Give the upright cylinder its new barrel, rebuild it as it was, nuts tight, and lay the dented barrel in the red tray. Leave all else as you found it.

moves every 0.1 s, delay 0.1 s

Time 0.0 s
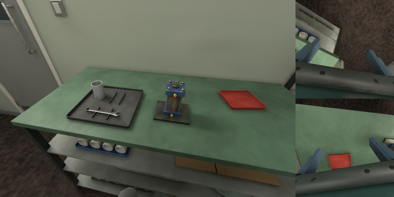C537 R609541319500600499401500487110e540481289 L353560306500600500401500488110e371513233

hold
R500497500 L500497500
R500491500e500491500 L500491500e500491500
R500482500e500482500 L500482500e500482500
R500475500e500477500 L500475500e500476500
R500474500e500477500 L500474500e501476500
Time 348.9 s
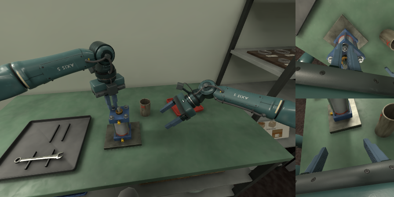C537 R516606352425565488485500599085e607560303 L464588354500600499586501551013e411539302

L501500502500562499500
L501500502500563499500
L501500502500563499500e500498500
L501500502500563499500
L502500502500563498500
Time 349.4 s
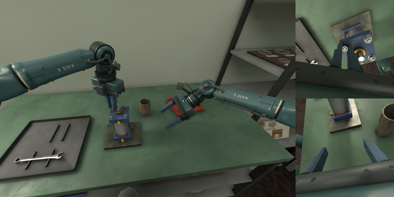C537 R516606352425565488485500599085e607560303 L463589354499600499583500445013e411540302

L502500502500563498500
L502500502500563499500
L502500501500563499500
L502500501499563499500
L502500501499563499500
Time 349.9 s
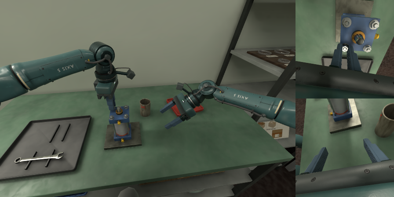C537 R516606352425565488485500599085e607561303 L463589354499600500487500401013e410540302

L502500501499563499500
L502500501499562499500
L502500501499563499500
L502500500499562499500
L502500500499563499500
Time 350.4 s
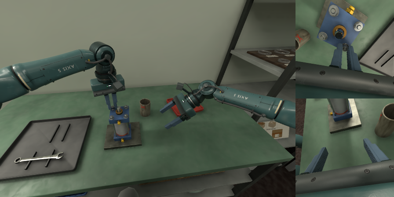C537 R516606352425565488485500599085e607561303 L463589354499600500405499469013e411541302

L501500500499558499500
L501500500500538499500
hold
hold
hold
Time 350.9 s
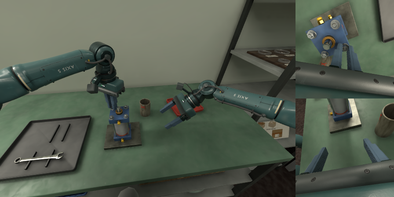C537 R516606352425565488485500599085e607561303 L464589354500600500411500546013e411541302

hold
L501500500500484500510
L501500500500466500508
L500500500501451500500
L499500500501443500500
L499500500501439501500
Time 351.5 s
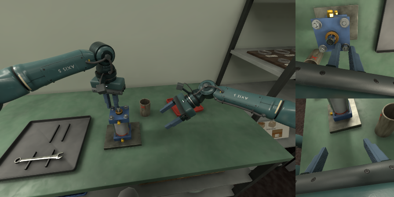C537 R516606352425565488485500599085e607561303 L464589354500600500401500515021e411541302

L500500500500438501500e501496500
L500500500500437500500
L500500500501438500500
L500500500501438500500
L500500500501438501500
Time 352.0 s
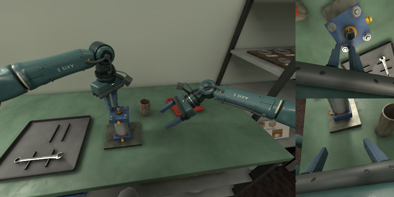C537 R516606352425565488485500599085e607560303 L464589354500600500452500413021e410540302

L500500500501437501500
L500500500501439500500
L500500500501439500500
L500500500500438500500
L500500500500438501500
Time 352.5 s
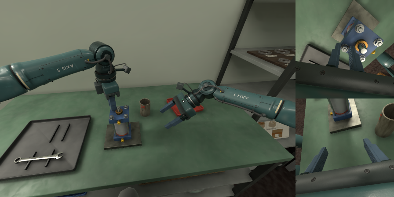C537 R516606352425565488485500599085e607560303 L464589354500600500558500418021e410540302

L500500500501437501500
L500500500501438501500
L500500500501438500500e500495500
L500500500501438500500
L500500500501437501500
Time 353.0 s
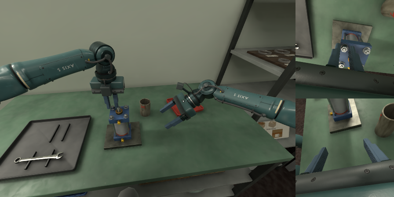C537 R516606352425565488485500599085e607560303 L464589354500600500599500516021e411539302

L500500500500437501500
L500500500500438500500
L500500500501438500500
L500500500501441501500
L500500500500462501500
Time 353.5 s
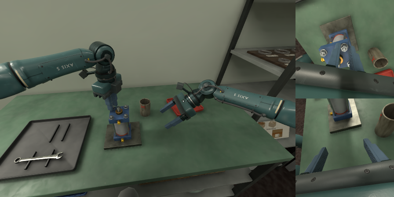C537 R516606352425565488485500599085e607560303 L464589354500600500528500596021e410538302

L500500500500485500500
hold
hold
L500500500500517500489
L500500500499535500500
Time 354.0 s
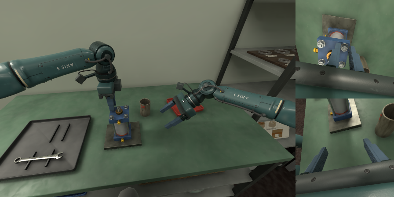C537 R516606352425565488485500599085e607560303 L464589354500600500495500600021e411538302

L500500500499550500500
L500500501500557499500
L501500501500561499500
L501500501499563499500
L501500501499563499500
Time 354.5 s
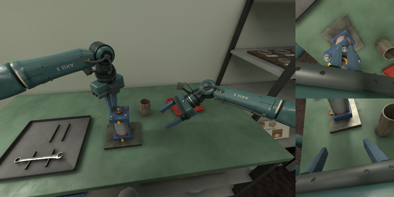C537 R516606352425565488485500599085e607560303 L464589354500600500572500569013e410539302

L501500501499562499500
L501500501500562499500
L501500501500563499500
L501500501500562499500
L501500501500562499500
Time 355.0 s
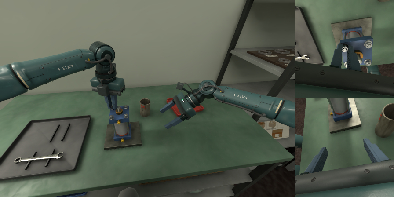C537 R516606352425565488485500599085e607560303 L463589354499600500593500464013e411539302

L501500501499562499500
L501500501499562499500
L501500501499562499500
L501500501499562499500
L501500501499563499500
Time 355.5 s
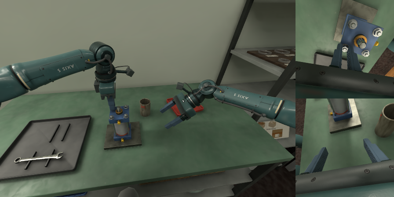C537 R516606352425565488485500599085e607560303 L463589354499600500509500400013e411540302

L501500501499562499500
L501500501500562499500
L501500501500562499500
L501500501499562499500
L501500501499561499500
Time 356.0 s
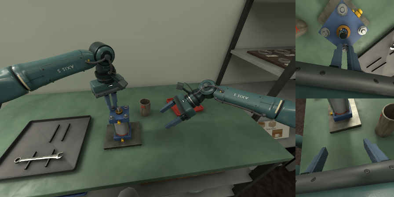C537 R516606352425565488485500599085e607560303 L463589354500600500413500450013e410541302

L501500501499562499500
L501500501500558499500
L501500501500537499500
L501500501500515500500
hold
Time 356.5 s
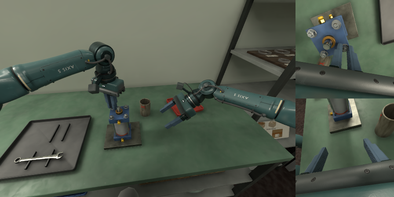C537 R516606352425565488485500599085e607560303 L463589354500600500410500544013e411541302

hold
L501500501501483500510
L501500501501465500508
L501500501501451500500e500497500
L501500500501443500500
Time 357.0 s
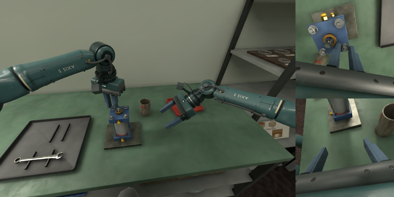C537 R516606352425565488485500599085e607560303 L464589354500600500403500524021e411541302

L500500500501439500500
L499500500501438500500
L499500500500438501500
L500500500500437501500
L501500500501438501500
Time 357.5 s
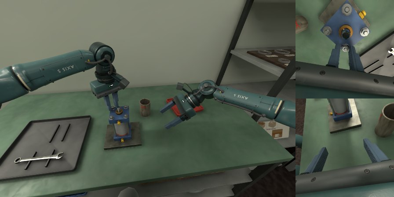C537 R516606352425565488485500599085e607561303 L464589354500600500425500434021e411541302

L500500500501437500500
L500500500501437500500
L500500500501438500500e500495500
L500500500501438501500
L500499500501438501500
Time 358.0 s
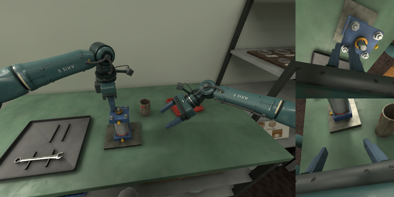C537 R516606352425565488485500599085e607560303 L464589354500600500538500407021e411540302

L500500499500438500500
L500500500501438500500
L500500500501438500500
L500500500501438501500
L500500500500438501500
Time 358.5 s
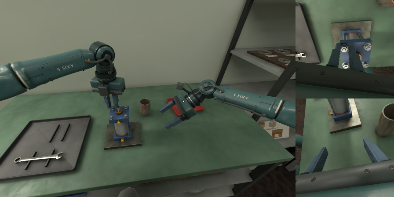C537 R516606352425565488485500599085e607560303 L464589354500600500600500494021e410539302

L500500500500438500500
L500500500501439500500
L500500500501438501500
L500500500500438501500
L500500500500442500500
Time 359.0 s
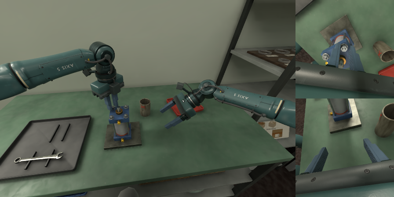C537 R516606352425565488485500599085e607560303 L464589354500600500549500587021e411539302

L500500500500463500500
L500500500500485500500
hold
hold
L500500500500526500479
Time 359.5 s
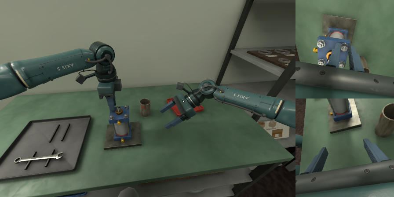C537 R516606352425565488485500599085e607560303 L464589354500600500494501600021e411538302

L500500500500550500500
L500500500499561500500
L500500501499562499500
L500500501500562499500
L500500501500562499500
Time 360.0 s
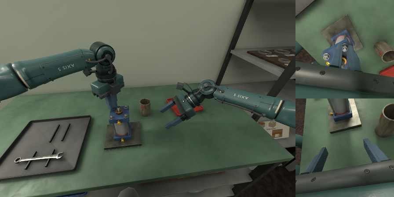C537 R516606352425565488485500599085e607560303 L464589354499600499567501574012e411539302

L501500502500563499500
L501500502500562499500
L501500502500562499500
L501500502500563499500
L501500502500562499500
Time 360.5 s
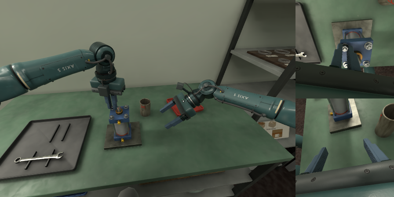C537 R516606352425565488485500599085e607560303 L463589354499600500596501472012e411540302

L501500502499562499500
L502500502499562499500
L502500501500563499500
L502500501500563498500
L502500501499562498500
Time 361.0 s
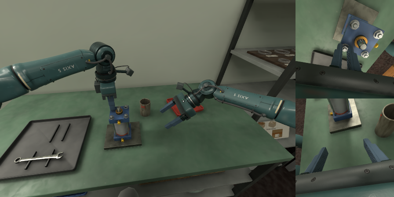C537 R516606352425565488485500599085e607560303 L463589354499600500516500401012e411540302

L502500501499563499500
L502500501499562499500
L502500501499562499500
L502500501499563499500
L502500501500562499500
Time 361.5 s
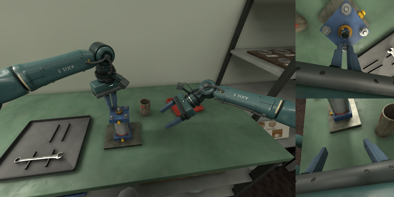C537 R516606352425565488485500599085e607560303 L463589354500600500418499443012e411541302

L501500500499562499500
L501500500499563499500
L501500500499559499500
L501500501500537499500
hold
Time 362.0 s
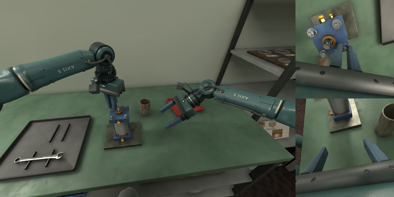C537 R516606352425565488485500599085e607560303 L463589354500600500408500539012e411542302

hold
L501500501500500500500
hold
hold
L501500501501483500510e500495500
L501500501501465500508
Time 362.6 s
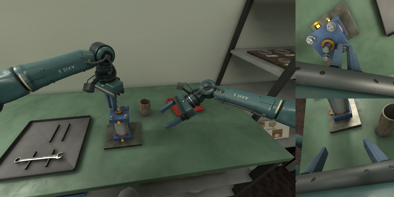C537 R516606352425565488485500599085e607560303 L464589354500600500418500557013e411542302

L500500500500450500500
L499500499500443500500
L499500500501439501500
L500500500501438501500
L500500500501438500500
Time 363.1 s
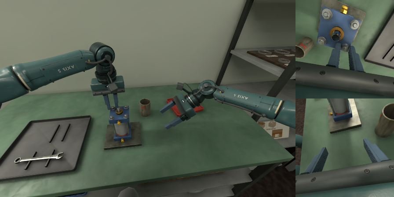C537 R516606352425565488485500599085e607561303 L464589354500600500406500466020e411541302

L500500500501438500500
L500500500501438500500
L500500500500442500500
L500500500500462500500
hold
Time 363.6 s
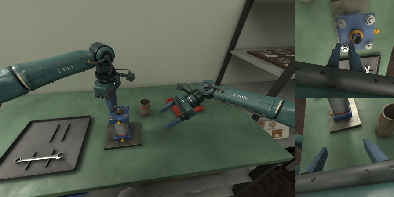C537 R516606352425565488485500599085e607561303 L464589354500600500485500401020e410541302

hold
hold
L500500500500516500480
L500500500500534500500
L500500500500549500500
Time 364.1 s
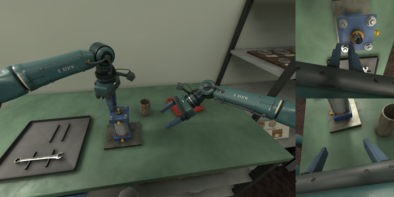C537 R516606352425565488485500599085e607561303 L464589354500600500482500402018e410541302

L500500501500557499500
L500500501499562499500
L500500502499562500500
L501500502500563500500
L501500502500562499500
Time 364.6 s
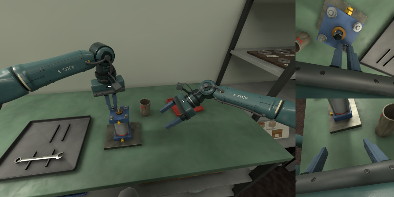C537 R516606352425565488485500599085e607561303 L464589354500600499404500472012e411541302

L501500502500563499500
L500500500500493500500
hold
hold
hold
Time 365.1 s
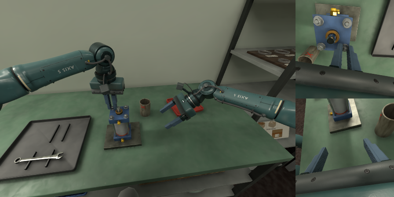C537 R516606352425565488485500599085e607561303 L463589354500600500400500500013e410541302

hold
R494500499 L500500500500500500510
R486500498 L500500500500500500509
R476500496
R472500495 L500499500
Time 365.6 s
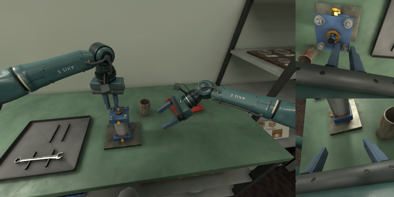C537 R513607352425565488485500599085e606561304 L463589354500600500400500499021e410541302

R474500496 L500492500
R482500497 L501482500500498500500
R491499499 L504473498500493500500
L509469494501486500500
R500500500 L517476488501472500500
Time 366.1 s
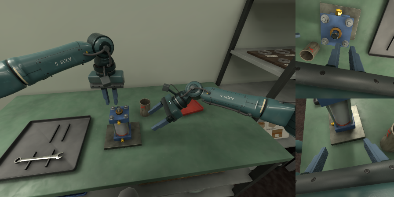C537 R503606350425565488485500599085e601562308 L464581353500600500400500493021e411538302

L523486483501461500500
L523494483500461500500
L517497487500468500500
L510499493500481500500
hold
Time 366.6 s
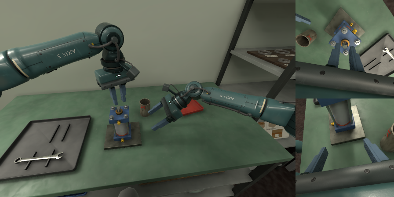C537 R503606350425565488485500599085e601562308 L474575346500600500421500439021e414534303

hold
hold
R493505499 L491503497500496500540
R484511498 L481508493500492500540
R472520496 L465514487500486500540
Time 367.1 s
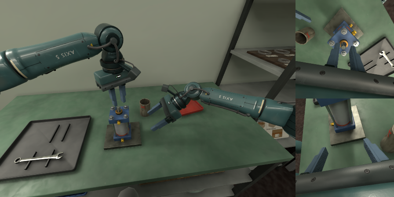C537 R502607350424565489485500599085e600562308 L473576346500600500424500435024e413534303

R465526495 L452518483500481500540
R468526495 L443522480500477500538
R476522496 L438524478500475500500
R487517498 L438524477500474500500e453510458
R494514499 L438524477499474500500e458509455
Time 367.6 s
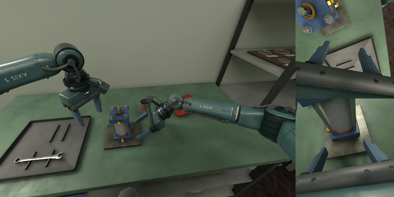C537 R487620348424564488485500599085e590569312 L445587335500600501455501411073e391540289

R498513500 L438524478499475500500e463510453
R499514500 L437524477499475500500e467508450
R500516499 L441522479500476501500
R502520499 L447521482500478501500
R503521498499499498500 L460517487500483500500
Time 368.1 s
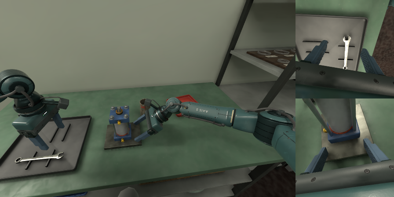C537 R485623349423563489485499599085e587572313 L413599324500600500499500400080e372545265

L473512492499489500500
L487506497499495500500
R504522497
hold
L500500502500500501500
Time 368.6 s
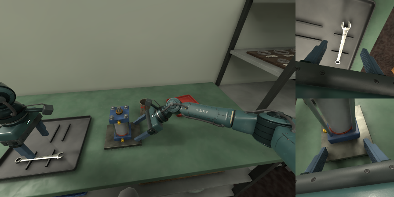C537 R485622349421561489485499599085e587573313 L404603320500600500513500401080e368546255

hold
hold
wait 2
L500501504
L500501505
hold
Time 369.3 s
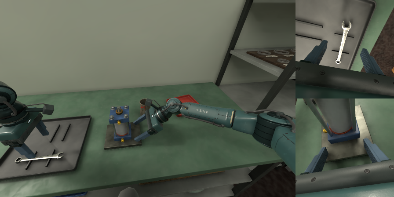C537 R485622349421561489485499599085e587573313 L404603321500600500514500401080e368546255

hold
hold
R504523497 L494509501499500504460
R504524498 L486518499497500510460
L477530498495500517460
R503524497 L472537497495500522460
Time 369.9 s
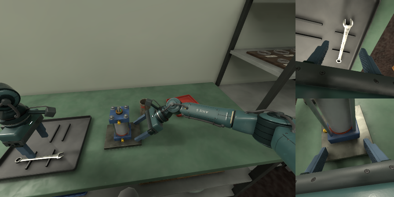C537 R485622349421561489485499599085e587573313 L401606321493600499513500401068e369547257

L476536498496501519467
L484529499497501512500
L492524500498500506500
L497519501
L500512502
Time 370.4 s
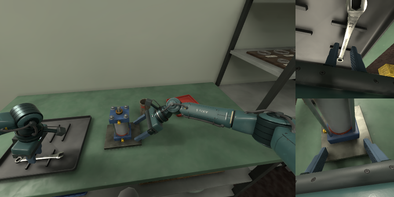C537 R484622349421561489485499599085e587573313 L391622319467594492514497401026e371552262

hold
hold
hold
L499501502500500500474
hold
hold
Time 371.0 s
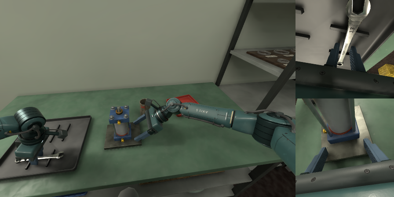C537 R484622349421561489485499599085e587573313 L391625319467594492514497401020e372553263

hold
hold
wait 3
R504527497 L500492502
R504529497 L500481502
R505530496 L500464502
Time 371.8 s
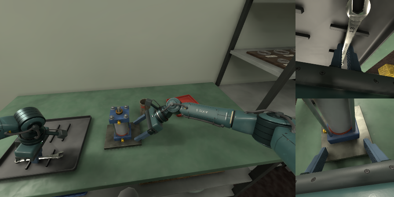C537 R484622349421560489485499599085e587573313 L391624319467594492514497401013e371552262

L501451502e497482496
L504440502499497500500e498479499
L509436500499493500500e501480503
L522440496499484501500e506480513
L537448492500475501500e511472521
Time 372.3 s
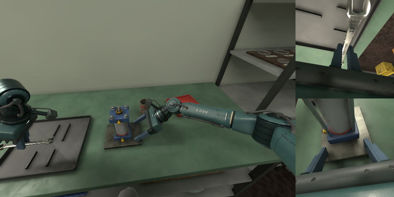C537 R484622350421560489485499599085e587574313 L393597318467594491518497402013e370544261

L551462490500467501500e517464527
L561475490500462501500e522459529
L567488491500461501500e528457530
L569496494500461500500e532462529
L571501497500461500500e533475530
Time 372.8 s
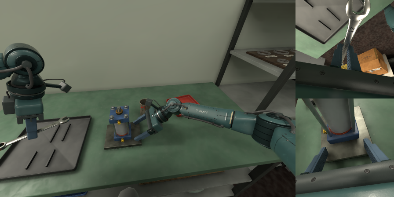C537 R484622350421560489485499599085e587574313 L420579312476594475568498427013e380526274

L572503501501461500500e534486531
L573504504501462500500e536491531
L573505508500463500500e537493529
L573505511500463500500e537500528
L572505515500464500500
